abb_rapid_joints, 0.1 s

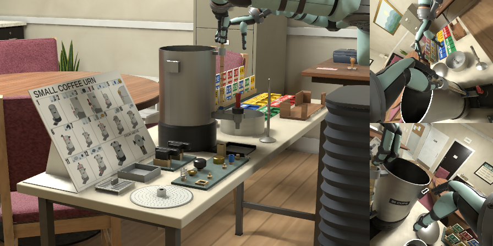R joints 61 52 -47 109 66 -72 80, 553 -93 339, 18 31 -93, 95 20 25, 81, tips 13 -10 103, 18 89 104, 3 90 105. L joints 90 54 -72 96 114 -61 13, 518 53 364, 3 -2 -100, -45 89 -3, 4, tips 13 -30 105, 21 -48 106, 5 -47 106. Torso joints 308. Base. Camera -260 1742 548, 46 -85 -24, -88 -48 0
T_ROB_R: MoveAbsJ [61.5,51.8,-46.6,109.3,65.8,-71.8,79.9], vmax, fine, tool0;
T_ROB_R: g_MoveTo 80.6;
T_ROB_R: Set_thumb [12.6,-10.4,103.3];
T_ROB_R: Set_index [17.8,89.0,104.3];
T_ROB_R: Set_middle [3.4,89.6,105.3];
T_ROB_L: MoveAbsJ [89.5,53.8,-72.1,95.5,114.2,-61.2,13.4], vmax, fine, tool0;
T_ROB_L: g_MoveTo 4.5;
T_ROB_L: Set_thumb [13.2,-30.3,104.6];
T_ROB_L: Set_index [20.8,-47.6,105.9];
T_ROB_L: Set_middle [5.4,-47.2,105.7];
Set_torso [308.3];
Set_base [0.0,0.0,0.0];

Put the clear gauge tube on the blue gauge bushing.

T_ROB_R: Set_thumb [12.6,-10.3,103.3];
T_ROB_L: MoveAbsJ [88.9,53.8,-72.2,96.2,112.5,-60.0,13.5], vmax, fine, tool0;
T_ROB_L: g_MoveTo 0.0;
T_ROB_L: Set_thumb [13.8,-36.4,102.8];
T_ROB_L: Set_index [19.8,-43.5,104.4];
T_ROB_L: Set_middle [5.1,-44.0,104.2];
Set_base [0.0,0.1,0.0];
